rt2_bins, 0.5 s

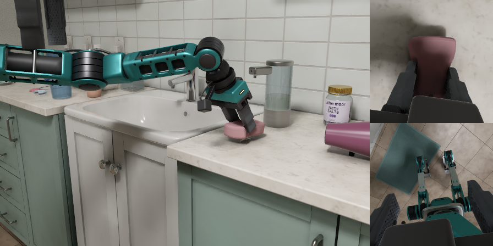R 346 1 1126, 0 0 -100, 0 -100 0, 94. L 704 313 901, 43 28 -86, 60 -80 4, 40. Camera 536 -560 1145, 3 96 -26, 100 -3 -1

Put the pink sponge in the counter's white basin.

0 128 128 128 128 128 128 0 136 120 110 128 128 128 152
